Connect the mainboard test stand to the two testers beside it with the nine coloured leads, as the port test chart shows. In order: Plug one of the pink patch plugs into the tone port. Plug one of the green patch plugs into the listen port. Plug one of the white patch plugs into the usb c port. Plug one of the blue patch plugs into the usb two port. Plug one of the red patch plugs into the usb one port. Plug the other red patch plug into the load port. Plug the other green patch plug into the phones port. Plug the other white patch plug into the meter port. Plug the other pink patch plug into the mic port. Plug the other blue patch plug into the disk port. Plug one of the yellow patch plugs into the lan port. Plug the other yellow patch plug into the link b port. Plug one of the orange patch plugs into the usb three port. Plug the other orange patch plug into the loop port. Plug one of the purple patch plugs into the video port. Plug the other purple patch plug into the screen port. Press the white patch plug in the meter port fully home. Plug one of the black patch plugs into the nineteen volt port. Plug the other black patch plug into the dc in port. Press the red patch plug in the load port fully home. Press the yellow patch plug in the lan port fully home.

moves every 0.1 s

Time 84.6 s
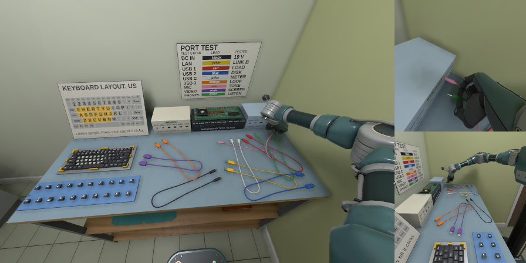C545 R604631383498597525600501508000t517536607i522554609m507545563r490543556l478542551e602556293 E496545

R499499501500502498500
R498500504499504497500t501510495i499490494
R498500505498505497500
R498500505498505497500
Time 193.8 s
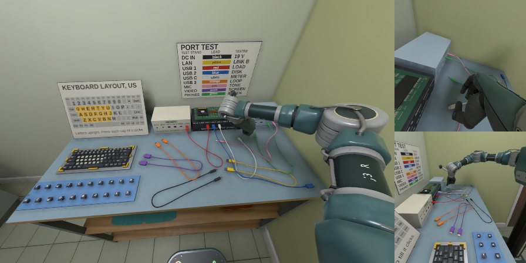C545 R559622373503595530599501488010t518529606i518564608m507543575r490540566l479539560e589553304 E496545

R549502498497505500500
R534506499
R518510499499502499500
R506507499
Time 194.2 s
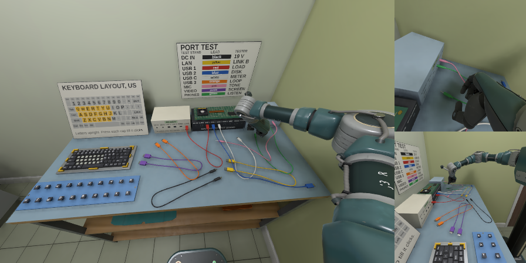C545 R578624373505596526598500482010t518529606i518565608m507543575r490540566l479539560e594554300 E496545

R501502499500500500500
hold
R499499499500500500500
hold
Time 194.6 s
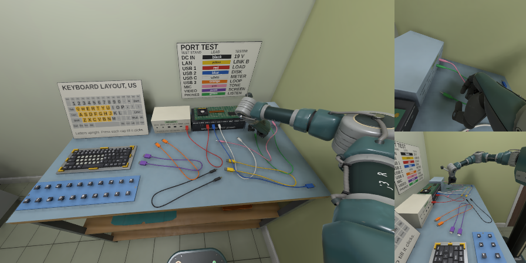C545 R578625373505596526598500482010t518529606i518565608m507543575r490540566l479539560e595554299 E496545

hold
hold
R502507502
R506516505500501500500
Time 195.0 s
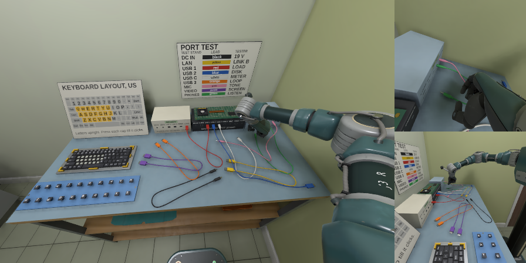C545 R579626373505596526598500482010t518529606i518565608m507543575r490540566l479539560e594554300 E496545

R510523508
R511525509500502500500
R509526508
R506524505
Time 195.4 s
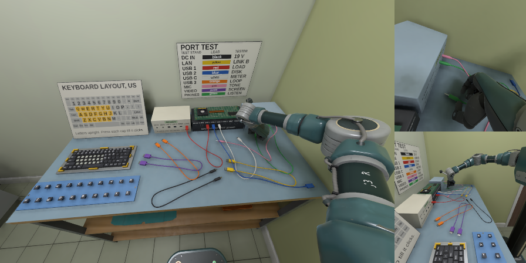C545 R583635377505597525598500480010t518529606i518565608m507543575r490540566l479539560e591560302 E496545

R503518502
R501513499
R499506499
R499502499
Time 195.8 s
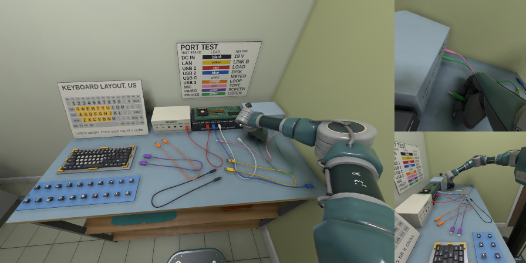C545 R584642378505597525598500480010t518529606i518564607m507543575r490540566l479539560e590563303 E496545

hold
Rt500500501
Ri500500501
hold
Rt500502501i500498501
R499501499t500505500i501495500
R499500499
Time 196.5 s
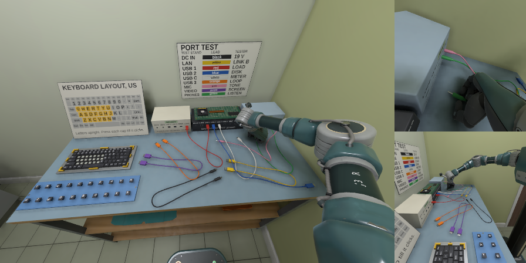C545 R584642378505597526598500480008t518531607i518563608m507543575r490540566l479539560e590563303 E496545

Ri501495500
R499500499i500495500
Rt500502500i500495500
Rt500502500i500495500
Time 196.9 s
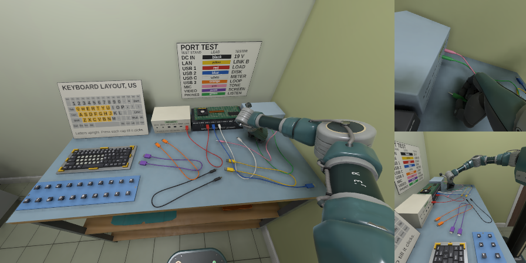C545 R584642378505597525598500480000t518535606i518557608m507543575r490540566l479539560e590563303 E496545

Rt500503500i500499500
R499499499t500505497i501495497m500500498r500500499l500500499
R498495499t501511493i502488492m500500497r500500497l500500497
R497490498500499500500t502516490i504484489m500500497l501500497e501492500
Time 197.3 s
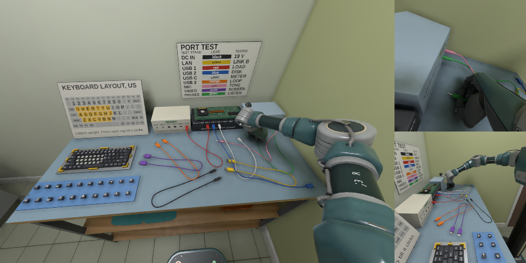C545 R583641378505597525598500480000t518536605i522555607m507543572r490540564l479539558e590562303 E496545

R491485495500496500500t502511494i501488492m500500497r500500497
R484484493500493500500t501506496i498493495m500500497r500500497l501501498
R479484492500490499500t501504497i501494496m500500497r500500497l501500498
R477485492500489500500m500500497r500500497l500500498
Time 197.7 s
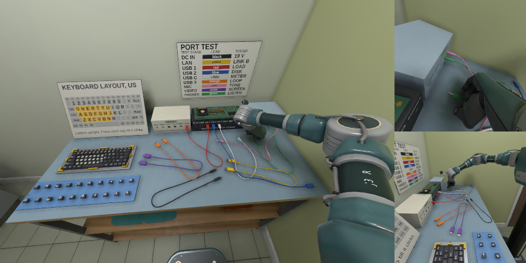C545 R577635376503597526600500491000t518536605i519555607m507544568r491540561l479540555e592558302 E496545

R477485491500489500500m500500497r500500497l500500498
R478485491500489500500t500507498i501492497m500500497l500500498
R480487492500490500500
R483489494500492500500t501507498i501492496m500500497r499501498l500501498
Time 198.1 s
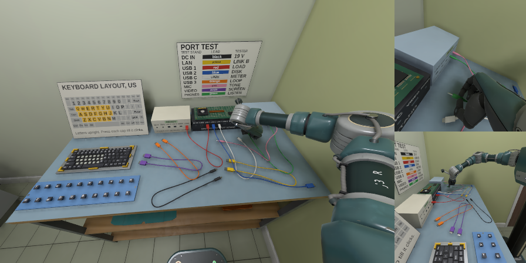C545 R569630373499597526600500504000t517536606i519554608m507544565r491540558l479540553e594554300 E496545

R489494496
hold
R499499499t501508496m500501499r500502499l500501499
hold
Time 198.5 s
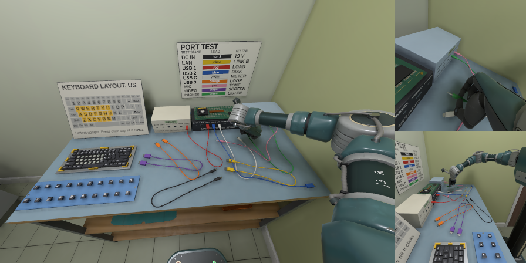C545 R567629372498597526600500508000t518536606i519554608m507544563r490541557l478541551e594554300 E496545

hold
hold
R499499507499502500500
R499500516497504499500
R498502522496504499500
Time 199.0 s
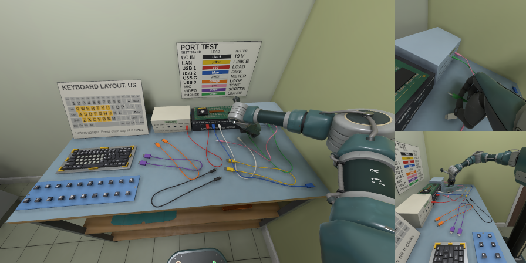C545 R567629374499597525600500506000t518536606i519554608m507545562r490542556l478542551e591554302 E496545

R498503522497503499500i502492494r500501500
R498503518
R498503514500501500500
R499502508
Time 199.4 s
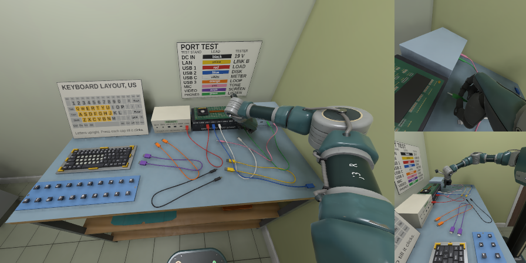C545 R567630383500598521600499502000t518536606i519554608m507545562r490543556l478542551e584556307 E496545

hold
hold
hold
hold
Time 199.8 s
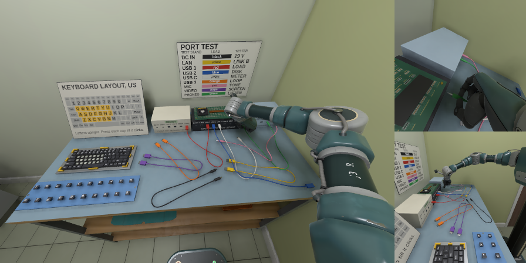C545 R567631384500598521600499502000t518536606i520554608m507545562r490543556l478542551e583556307 E496545

R499499500500501499500
R498499501501502499500
R498499502
R498499503
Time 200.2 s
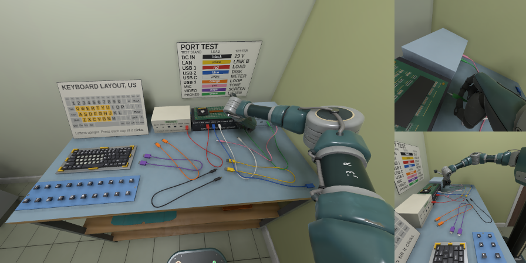C545 R566631385501598522600498500000t518536606i520554608m507545562r490543556l478542551e582557308 E496545

R499499503500501500500
R499499503
hold
R499499500
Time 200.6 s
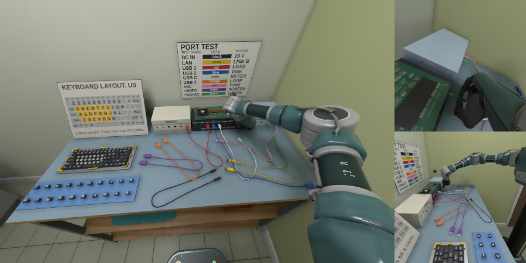C545 R566631386502598521600499499000t518536606i520554608m507545562r490543556l478542551e581557309 E496545

hold
hold
R499499501500501500500t502508497i501491494
R498499502500503500500
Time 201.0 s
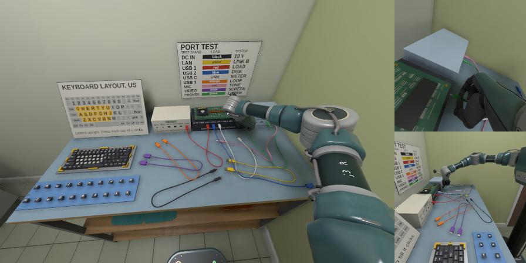C545 R566631387502598521600499499000t517536606i519554608m507545562r490543556l478542551e580557309 E496545

R498500502500504500500t502510496i502490493
R498500503500504500500t503512494i503488491
R498499504t503514493i503486490
R498499505501502500500t504516491i504484488
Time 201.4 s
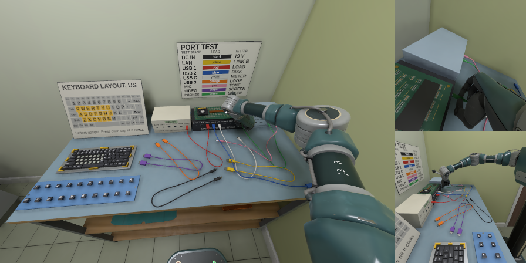C545 R566631388503598521600499494000t517536606i519555608m507545562r490543556l478542551e578558311 E496545

R499499505t503518490i504483487
R499499506501502500500t504519489i504481485
R499499507i505481485
R498499508500501500500i505481484
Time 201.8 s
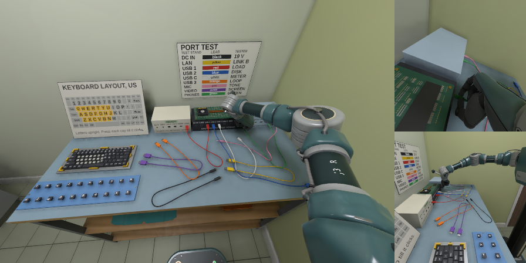C545 R566631390503598521600499492000t515537605i519555608m507545562r490543556l478542551e576559312 E496545

Rt506519489
hold
hold
hold
R499499505
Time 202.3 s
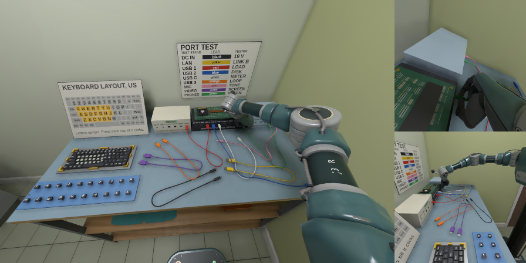C545 R566631390503598521600499491000t514537605i519555608m507545562r490543556l478542551e575559312 E496545

R499500506500501500500
R499500505
hold
hold
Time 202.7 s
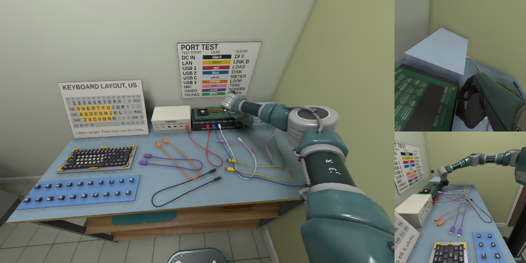C545 R566631391503598521600499490000t514537605i519555608m507545562r490543556l478542551e574559313 E496545

R499499502501498500500t508518490
R499499500501496500500
R499499499500495500500
R499499498500496500500
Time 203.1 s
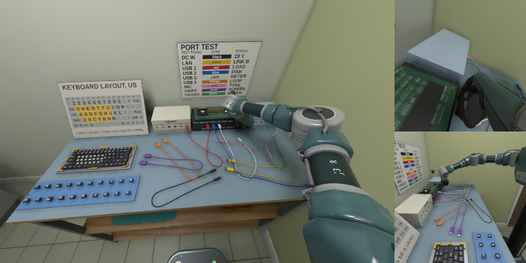C545 R566631390502598522600499496000t516537605i519554608m507545562r490543556l478542551e576559311 E496545

hold
R499499499500499500500
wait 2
Rt505514493i503485489
Rt502505498i501494497
Rt500499500i500501500
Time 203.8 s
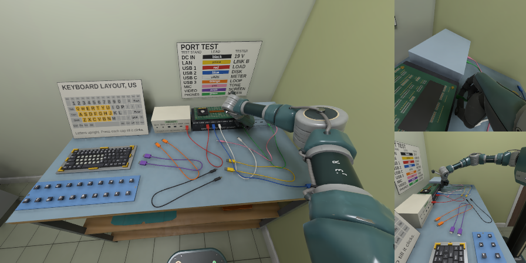C545 R566631390502598522600499497000t516537605i519555608m507545562r490543556l478542551e577558311 E496545

Rt500499500
Rt500498500i500502499
Rt500497501i500502500
Rt500495501i499504500
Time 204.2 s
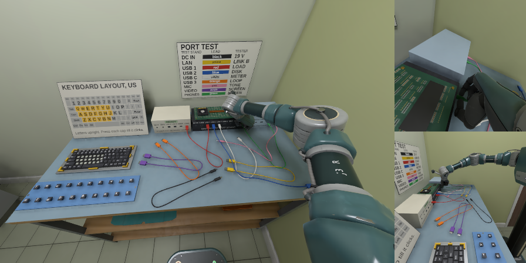C545 R566631390502598522600499497002t516534606i519557608m507545562r490543556l478542551e577558311 E496545

Rt500497500i499504500
Rt500500499m500500501r500500501l500500501
Rt501501500i500502500m500499506r500499502l500499504
Rm500498507r500498506l500499503
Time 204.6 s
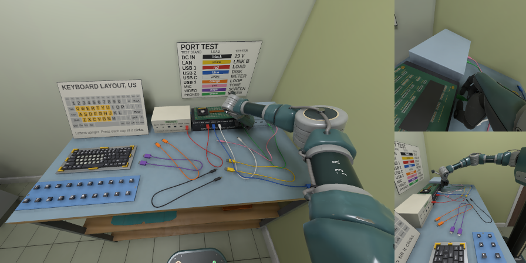C545 R566631390502598522600499497006t516532605i518561608m507544563r490543557l478542551e577558311 E496545

Rt501500501m500499507r500499504l501498505
R499497498m499500506l500500503
R499489496502499499500r500498503l500500503
R499481493504498500500r500498503l500500502
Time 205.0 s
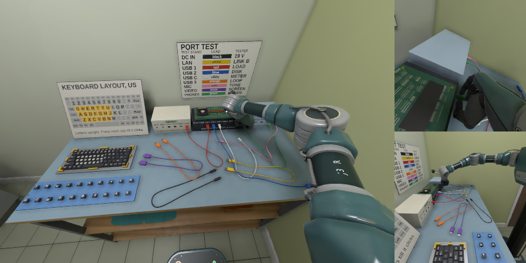C545 R566630390502597522600499497005t517532606i518562608m506543573r490541562l478540557e578557310 E496545

R501477485510496500500r500499503
R502479477516494501500
R501482474517493501500r500501501l501500501
R500485479514494502500r500501501
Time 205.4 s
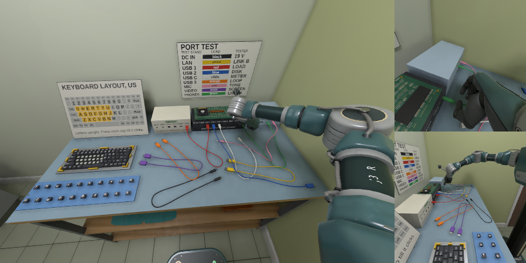C545 R566621383499591540600499505006t517532607i518562608m506543573r490540565l478540558e592552302 E496545

R499491488508496501500l500499501
Rl500499501
hold
R498500499500500500500
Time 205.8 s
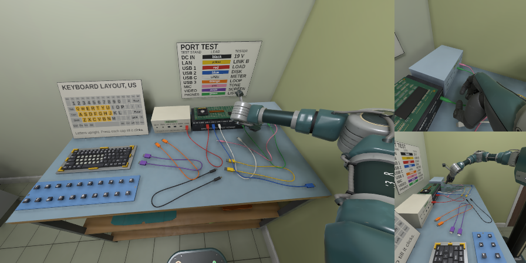C545 R566619381496588547600500508006t517532607i518562608m506543573r490541566l479539560e596552298 E496545

hold
hold
R500499499
hold
R499499498500499500500t500497500i499503500
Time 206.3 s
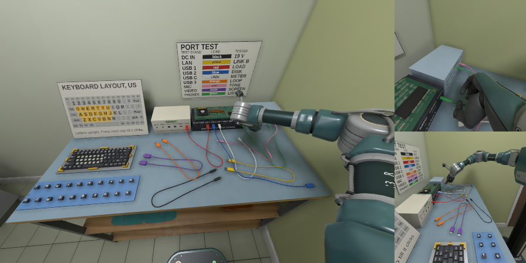C545 R566619380496588547600500508006t517532607i518562608m506543573r490541566l479539560e596552298 E496545

R495500490499494500500t500496500
R490502480498488499500
R486505469497481499500i500501500m500500501
R484507463496477498500e521497478
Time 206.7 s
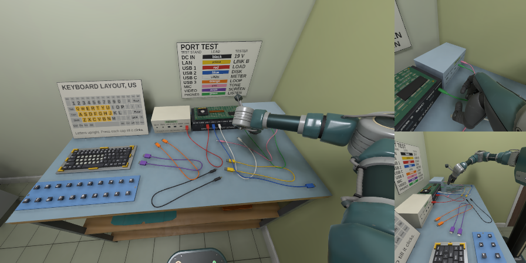C545 R564620375491589544598500520011t517529606i517565608m506543574r490541566l479539560e601551294 E496545

R487510470496481499500
R491512483498489499500
R495510493499495500500
hold
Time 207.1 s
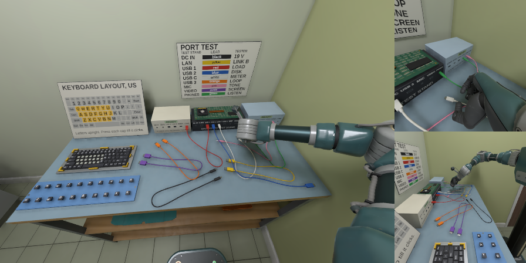C545 R559625365483591537591500542011t517528607i518565608m506543574r490541566l479539560e605552290 E496545

hold
R500499499
hold
hold
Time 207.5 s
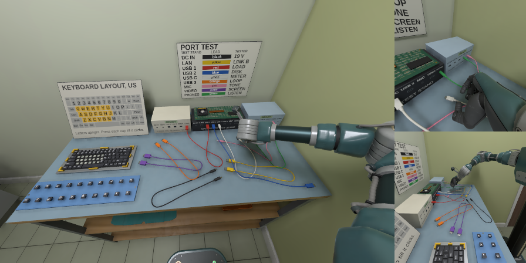C545 R559625365483591537591500542011t517528607i518565608m506543574r490541566l479539560e605552289 E496545

R500507504500498500500
R501515509500496500500
R502523513500495499500
R502526514500494499500
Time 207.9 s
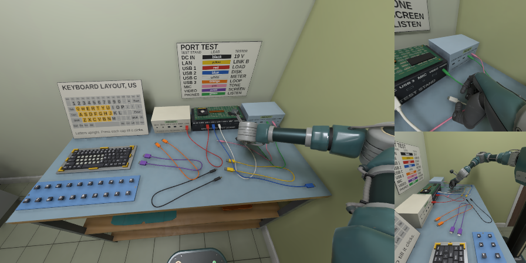C545 R560632369481591536588500547011t517528607i518565608m506543574r490541566l479539560e604554291 E496545

R502526511500494500500
R502523507500496500500
R501518503
R499514501
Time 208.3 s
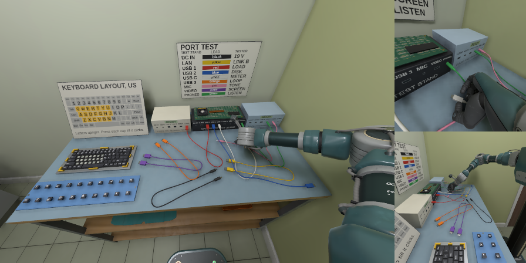C545 R560641372480592534586500551011t517528607i518565608m506543574r490541566l479539560e602558292 E496545

R499507500
R499502499
Rt501500500i500499499
hold
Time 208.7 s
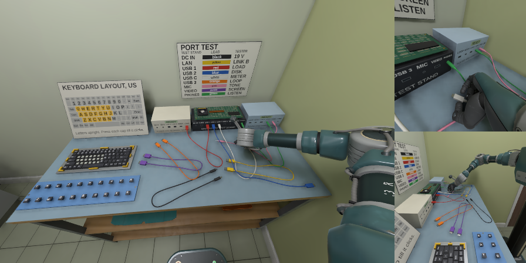C545 R560642372479592535586500552011t517529606i518565607m506543574r490541566l479539560e602559293 E496545

hold
Rt500500501
hold
R499500498i499500500
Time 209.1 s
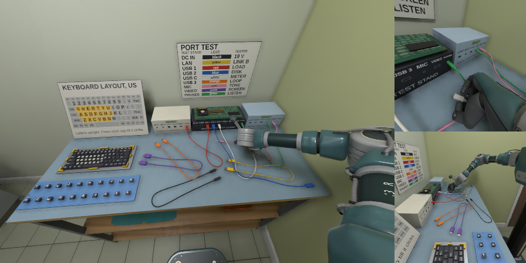C545 R560642372479592535586500552010t517529606i518565607m506543574r490541566l479539560e602559293 E496545

Ri499500501
R499500498t500500501
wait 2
Rt500505500i501495500
hold
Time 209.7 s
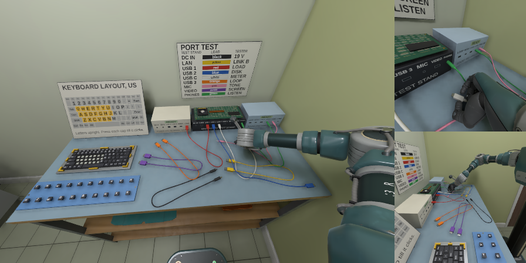C545 R560642372480592535586500551009t518530607i518564608m506543574r490541566l479539560e602559293 E496545

Ri501494500
Ri500495500
Ri500495500
Rt499499500i500497500
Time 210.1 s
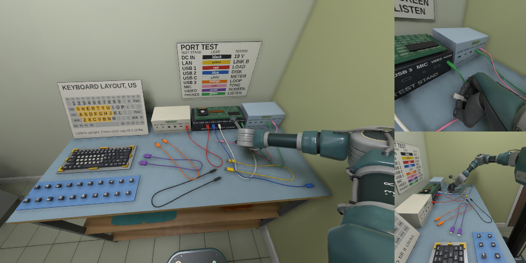C545 R560642372480591535586500551002t518534607i518559609m506543574r490541566l479539560e602559293 E496545

Rt500501498i501496498m500501499l500500499
Rt500505497i501493496m500500497r500500497l501500497
Rt501508496i502491495
Rt501506497m500500497r500500497l501501497
